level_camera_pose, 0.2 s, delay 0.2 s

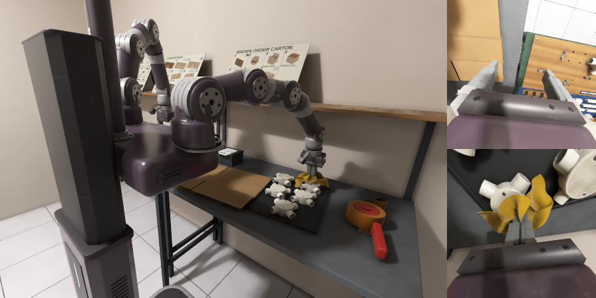R 413 400 880, 17 96 21, -77 0 64, 7. L -296 269 1085, 0 100 0, -77 0 64, 94. Base. Camera 456, 1 30 95, 100 -2 0
R603600470517596521423500564007 L426567521500600500423500564094 B500500500

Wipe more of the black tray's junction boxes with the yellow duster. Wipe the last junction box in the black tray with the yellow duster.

R597600465517596521423500564006
